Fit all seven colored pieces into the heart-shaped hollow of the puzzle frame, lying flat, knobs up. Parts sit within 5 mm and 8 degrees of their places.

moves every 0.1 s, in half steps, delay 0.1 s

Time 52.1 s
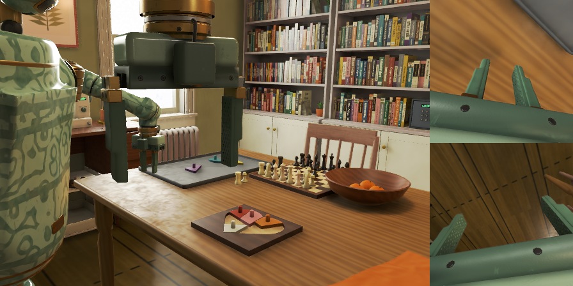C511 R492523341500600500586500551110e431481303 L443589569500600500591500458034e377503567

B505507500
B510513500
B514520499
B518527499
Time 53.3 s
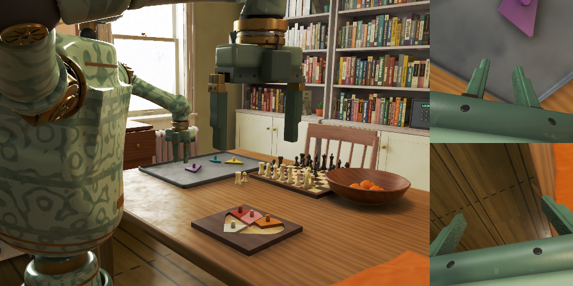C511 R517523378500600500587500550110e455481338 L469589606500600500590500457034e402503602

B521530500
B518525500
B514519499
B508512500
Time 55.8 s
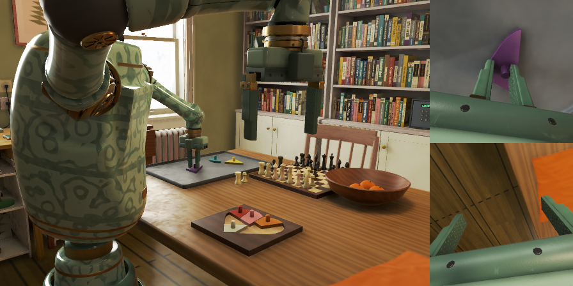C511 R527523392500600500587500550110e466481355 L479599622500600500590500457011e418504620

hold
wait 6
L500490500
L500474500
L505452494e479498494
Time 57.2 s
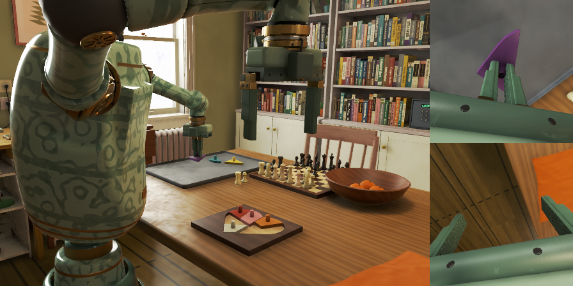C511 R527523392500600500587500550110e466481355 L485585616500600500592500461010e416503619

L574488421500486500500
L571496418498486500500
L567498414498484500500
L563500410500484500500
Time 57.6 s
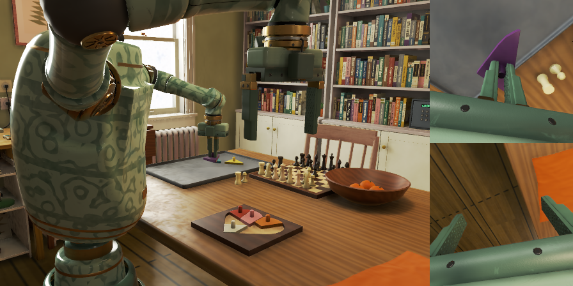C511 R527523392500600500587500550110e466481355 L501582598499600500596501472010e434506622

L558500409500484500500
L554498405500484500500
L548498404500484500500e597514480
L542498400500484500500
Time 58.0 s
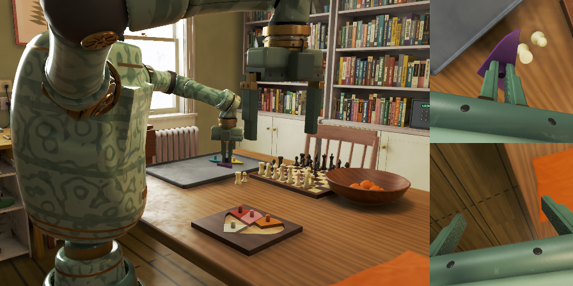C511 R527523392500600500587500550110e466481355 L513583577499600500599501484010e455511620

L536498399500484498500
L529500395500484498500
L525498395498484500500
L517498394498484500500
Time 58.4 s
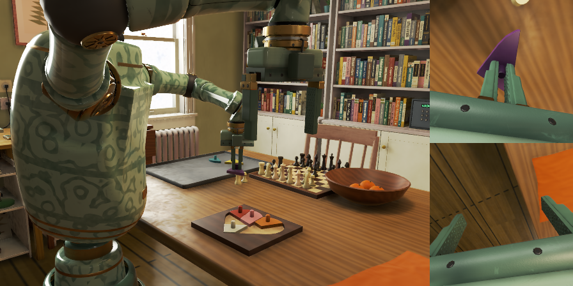C511 R527523392500600500587500550110e466481355 L520582554500600501600500496010e476514612

L511498393500484500500
L505498391500486500500
L499500392500484500500
L495500392500484500500
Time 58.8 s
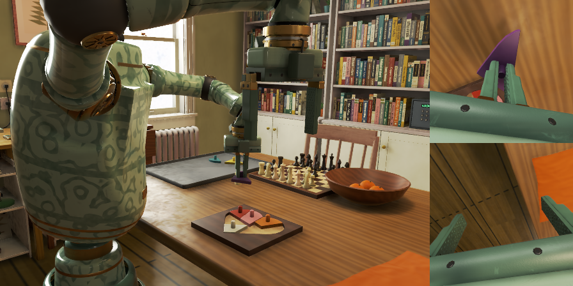C511 R527523392500600500587500550110e466481355 L522582530499600501600501508010e494515598

L489498393498484500500
L483502393498484498500
L479508395500484498500
L478516402500486500500
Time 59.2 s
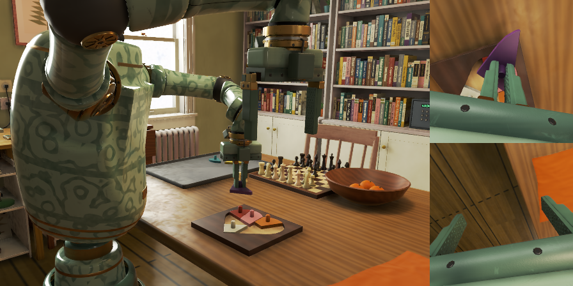C511 R527523392500600500587500550110e466481355 L519583506500600501598500520010e507515579

L476522412498488500500
L481526437498492500500
L487524465498496500500
L495514486
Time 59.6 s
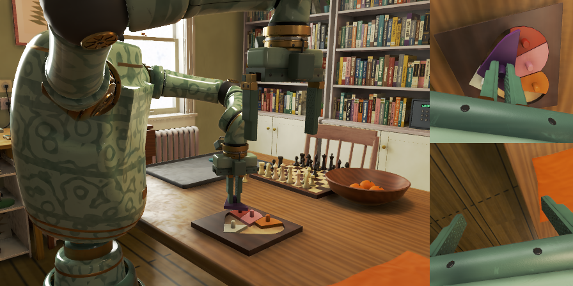C511 R527523392500600500587500550110e466481355 L514588489499600501596501528010e513518561

hold
hold
hold
L498500500
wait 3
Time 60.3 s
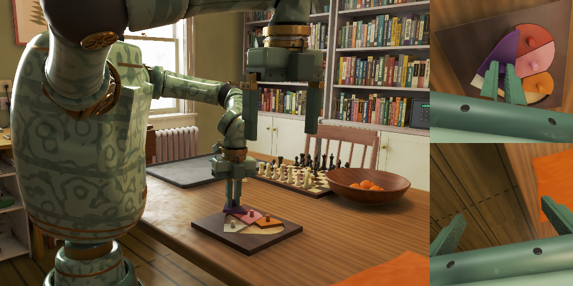C511 R527523392500600500587500550110e466481355 L513589488499600500596501528010e513520559

hold
L500508498500490498500
L504518498500484498500
L504522498500488500500
L502522498
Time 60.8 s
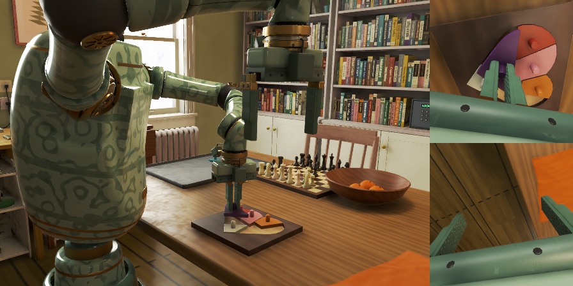C511 R527523392500600500587500550110e466481355 L514592487500600500594500535010e513521559

L500522500
L498520500
L498516500
L500512502
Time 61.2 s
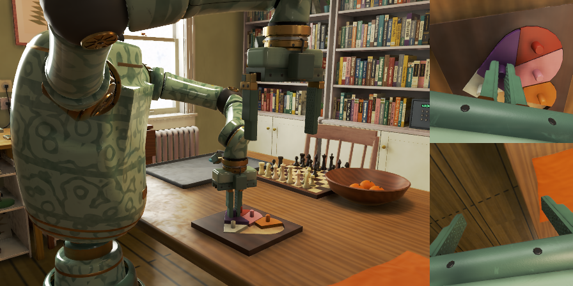C511 R527523392500600500587500550110e466481355 L514597487500600500593500536010e513524558

L498506502
L498504502
hold
L498500500500500500514
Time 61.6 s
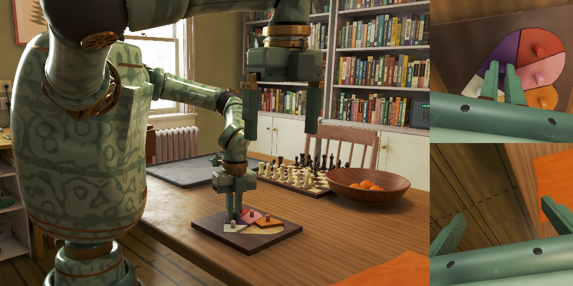C511 R527523392500600500587500550110e466481355 L514599488500600500593500536010e512526558

hold
hold
L500500500
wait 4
L500488500
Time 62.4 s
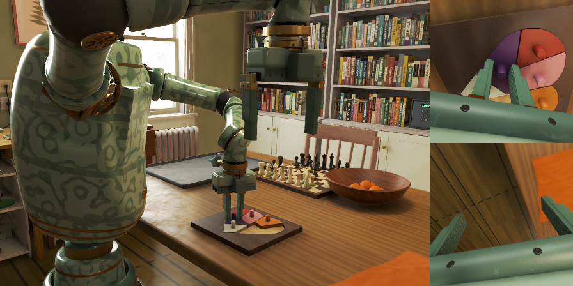C511 R527523392500600500587500550110e466481355 L514599488500600500593500536024e512526558

L500472502
L501452512500502500500
L502440528
L505446560500504500500
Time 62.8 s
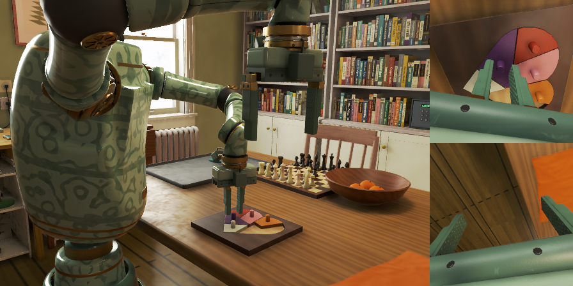C511 R527523392500600500587500550110e466481355 L514593489500600500594500535024e513522560

L511460587500506500510
L513478603500508502500
L511492607502508502500
L507498608502508500500
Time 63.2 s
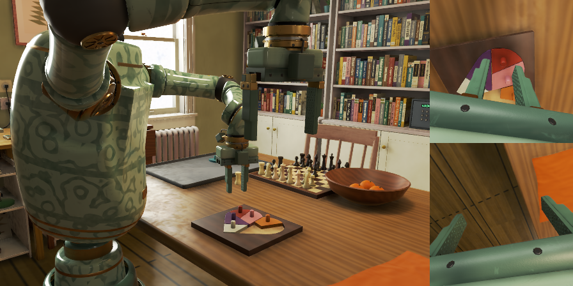C511 R527523392500600500587500550110e466481355 L517584503500600499595500532034e508515577

L507500610500508500500
L505500610500508500500
L503500608500508500500
L501500608502506500500
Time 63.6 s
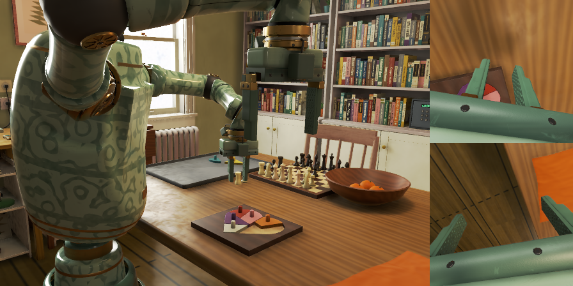C511 R527523392500600500587500550110e466481355 L519584530500600499597500525034e495514597

L499500608502506500500
L497500609500508500500
L495500609500508500500
L493500609502508500500
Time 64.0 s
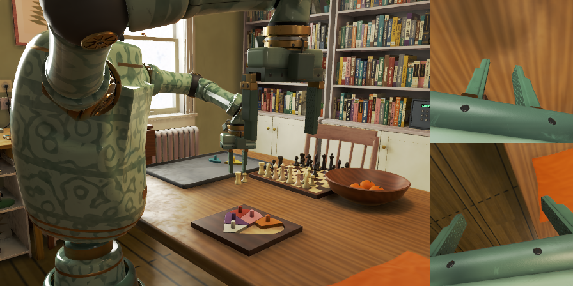C511 R527523392500600500587500550110e466481355 L520584554500600499598500520034e478513611

L491500607502508500500
L489498607500508500500
L487498607500508500500
L485500606502508500500
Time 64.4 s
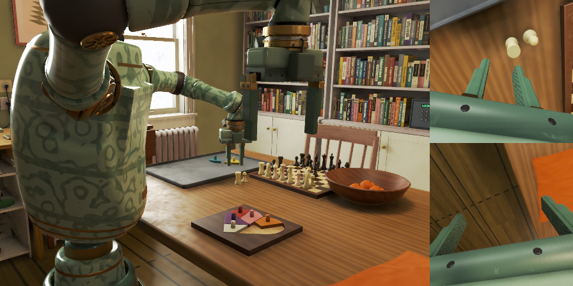C511 R527523392500600500587500550110e466481355 L519584578500600500599500514034e461511619

L483500606502508498500
L481500606500506498500
L479500606500506500500
L477500606502508500500
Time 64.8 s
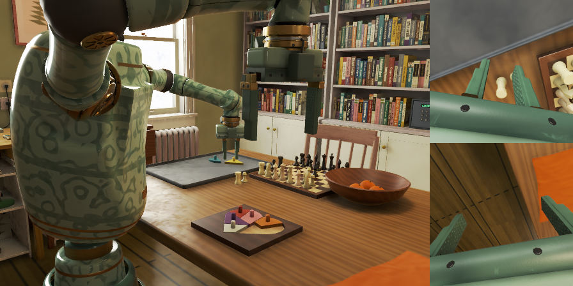C511 R527523392500600500587500550110e466481355 L516584599500600500600500509034e448509622

L475500607502508500500
L473498607502508500500
L471498605502508498500
L469502603502508498500
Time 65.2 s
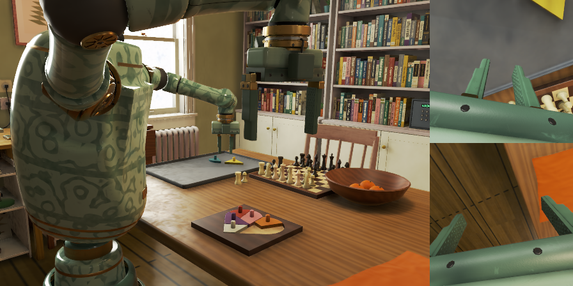C511 R527523392500600500587500550110e466481355 L511584626500600500600500502034e442508622

L467506603502508500500
L468510597500508500500
L469518587500506500500
L477522562502504500500
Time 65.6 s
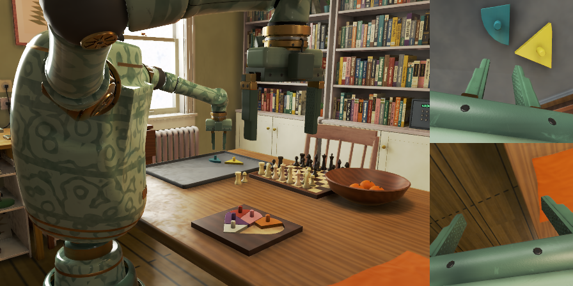C511 R527523392500600500587500550110e466481355 L504585649500600499600500496034e441507622

L487522537
L495514516
L498504504
hold
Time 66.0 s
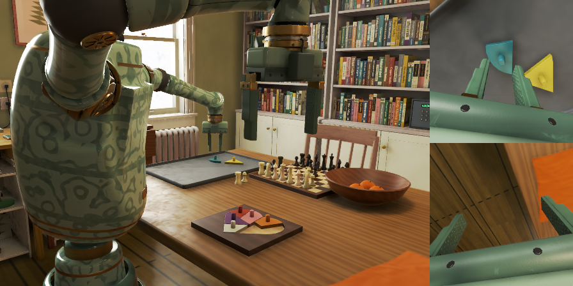C511 R527523392500600500587500550110e466481355 L501589659500600500600500494034e444509622

hold
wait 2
L500498500
L502498500
hold
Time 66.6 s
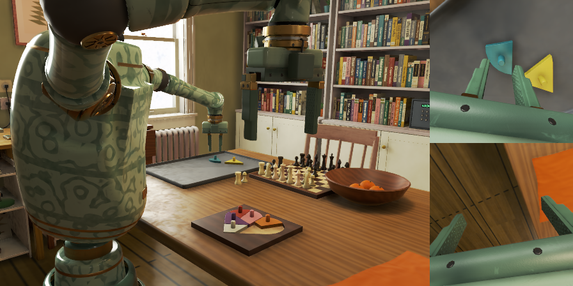C511 R527523392500600500587500550110e466481355 L501589659500600500600500494034e444509622

hold
hold
L498512498
L498524496
L498530498
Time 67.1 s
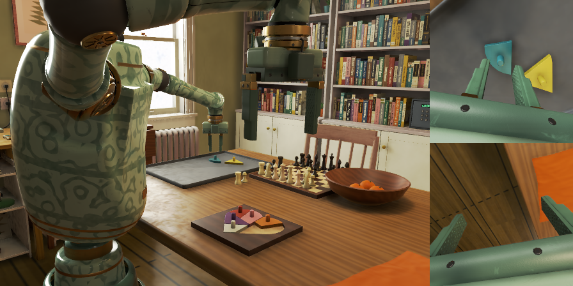C511 R527523392500600500587500550110e466481355 L501590659500600500600500494034e444509622

L498532500
L498528500
L500520498
hold
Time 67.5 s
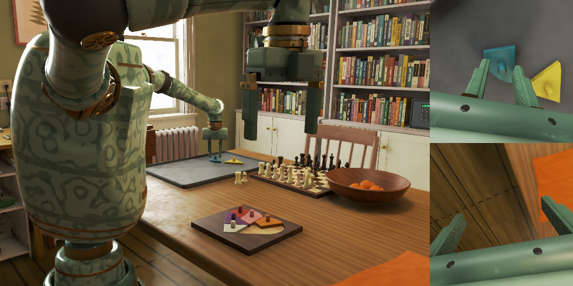C511 R527523392500600500587500550110e466481355 L501597658500600500600500494034e446511622

L500502500
hold
L498500500500500500466
L498498500
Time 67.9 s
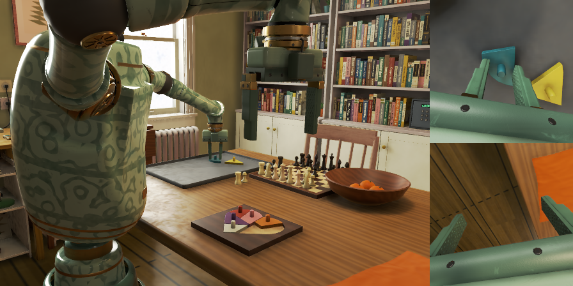C511 R527523392500600500587500550110e466481355 L501599658500600500600500494034e447512622

hold
hold
hold
hold
L500488500
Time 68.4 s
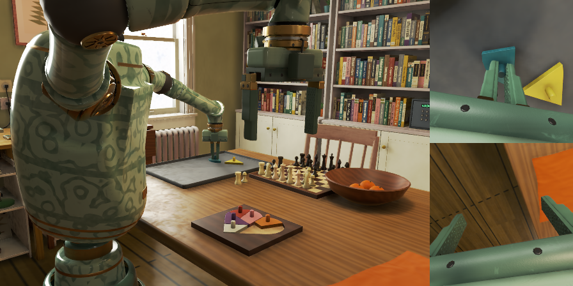C511 R527523392500600500587500550110e466481355 L501599658500600500600500494010e447511622

L500472498
L501450490
L504434476500496500500
L511438445500486500500
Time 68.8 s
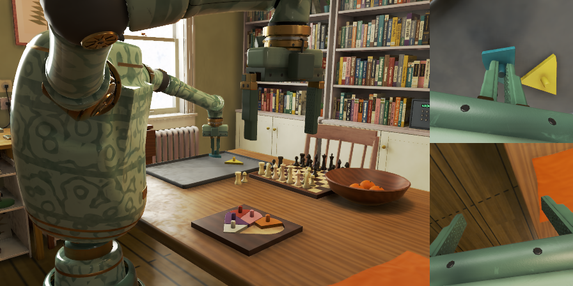C511 R527523392500600500587500550110e466481355 L501591657500600500600500495010e444509622

L519452416498476500500
L523474398498470502500
L525492391498470502500
L525500390498470500500
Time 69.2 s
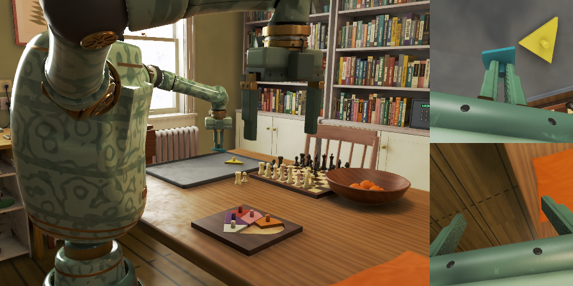C511 R527523392500600500587500550110e466481355 L505582638500600501599500513010e438506622

L527500387498470500500
L527500387498470500500
L525500390498470500500
L525500390498472502500
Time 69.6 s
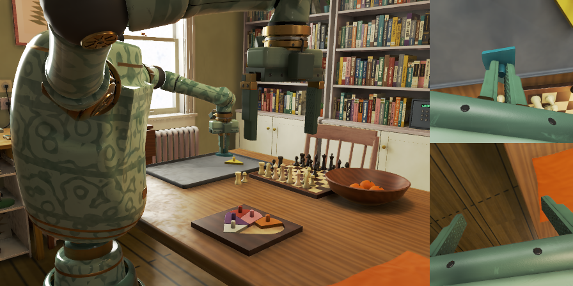C511 R527523392500600500587500550110e466481355 L510582614500600501593499535010e440506622

L525500390498472502500
L525500391498470500500
L525498391498470500500e561516491
L525498391498470500500
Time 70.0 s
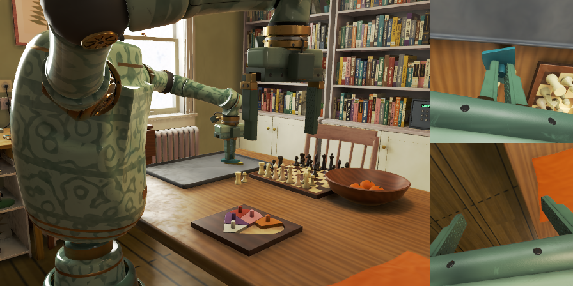C511 R527523392500600500587500550110e466481355 L516582589500600501583500555010e451511621

L525498391500470500500
L523500392500470500500
L525500393500470500500
L525500393498470500500
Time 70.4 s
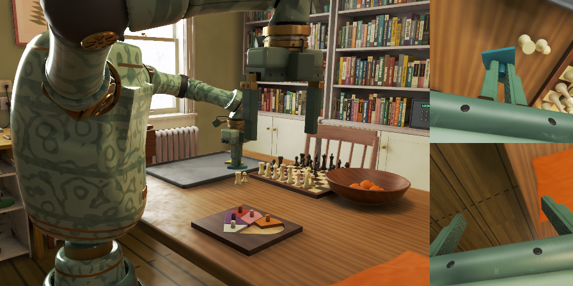C511 R527523392500600500587500550110e466481355 L521582565500600501569499572010e467515616

L525498393498470500500
L525498393500470500500
L525498391500470500500
L527498391500470500500
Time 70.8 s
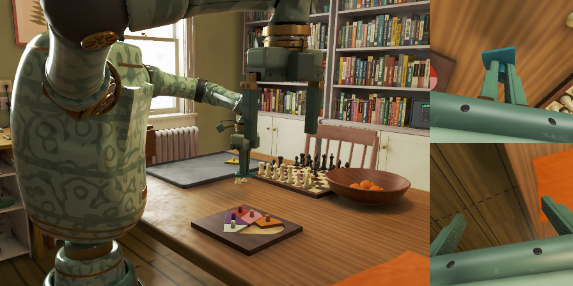C511 R527523392500600500587500550110e466481355 L526582541500600501551499586010e487518604

L525498393498470500500
L525498393498470498500
L525498393500470498500
L527498391500470498500
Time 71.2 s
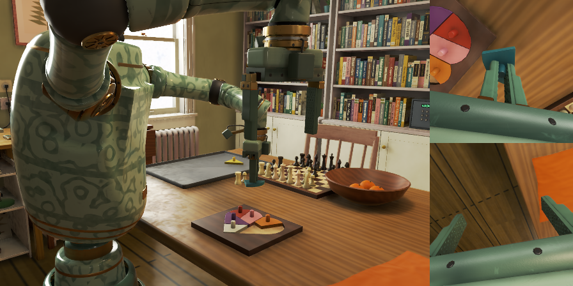C511 R527523392500600500587500550110e466481355 L531582517499600501530499595010e503518586

L527498391498470498500
L525502393498470498500
L525504393498472498500
L525512397498472498500
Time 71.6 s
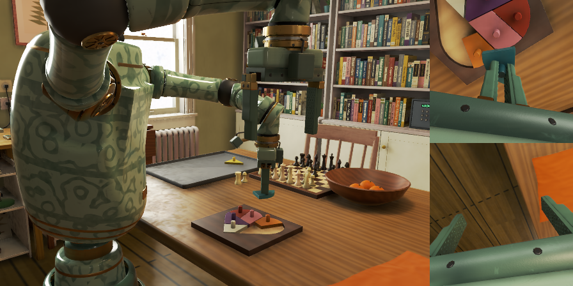C511 R527523392500600500587500550110e466481355 L535582496500600501510499599010e513517564

L522520410500476498500
L517526436500484500500
L511524463498492498500
L505516486
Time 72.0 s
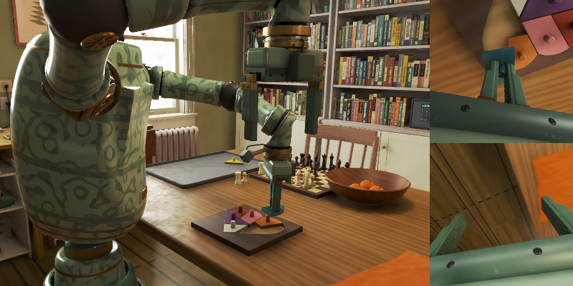C511 R527523392500600500587500550110e466481355 L540587475499600501493499600010e515519543

hold
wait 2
L500498500
hold
L498506502
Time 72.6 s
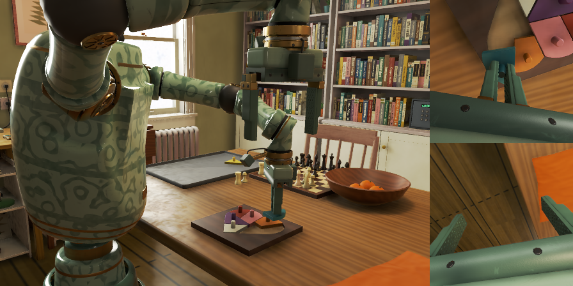C511 R527523392500600500587500550110e466481355 L540588474500600500492500600010e515521541

L498518502500498500500
L496526502
L496526502
L498522502
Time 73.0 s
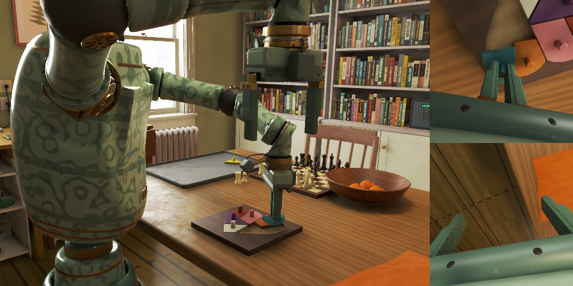C511 R527523392500600500587500550110e466481355 L540593474500600500491500600010e514523541

L500520500
L498518500
L500514500
L500508500
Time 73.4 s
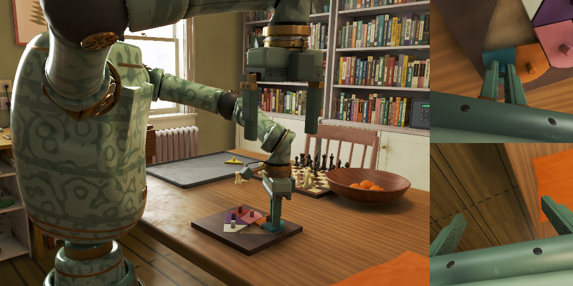C511 R527523392500600500587500550110e466481355 L540597475500600500491500600010e514526540

L500504500
L500502500
L500502500
L500502500500500500514
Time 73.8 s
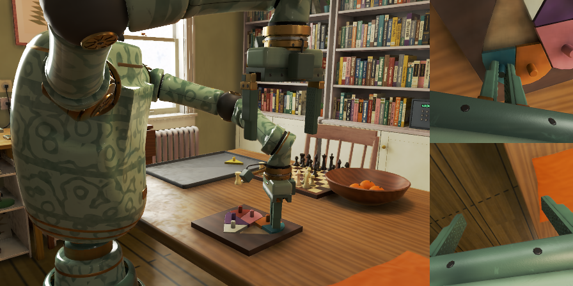C511 R527523392500600500587500550110e466481355 L540598475500600500491500600010e513527540

hold
hold
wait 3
L498486500
L498472502
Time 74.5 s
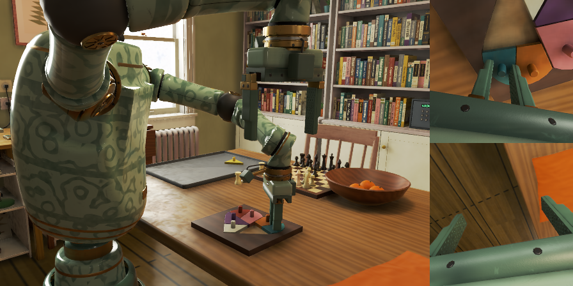C511 R527523392500600500587500550110e466481355 L540599475500600500491500600024e513527540

L497452514
L497436530
L491442561
L486460592500500502510
